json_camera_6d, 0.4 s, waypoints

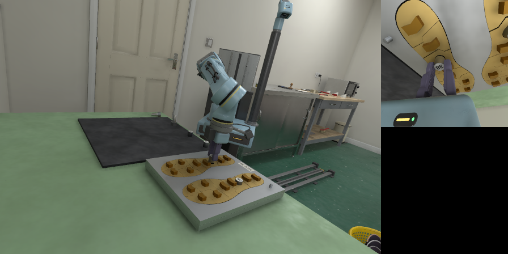R 74 90 678, -17 93 31, 33 35 -87, 18. Camera 336, 17 -94 -31
{"arm": {"position": [0.074, 0.090, 0.678], "rotation": [0.927, 0.048, 0.371, 0.332, 0.354, -0.875], "gripper": 0.018}}

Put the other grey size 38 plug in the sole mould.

{"arm": {"position": [0.072, 0.099, 0.681], "rotation": [0.927, 0.046, 0.371, 0.335, 0.342, -0.878], "gripper": 0.000}}
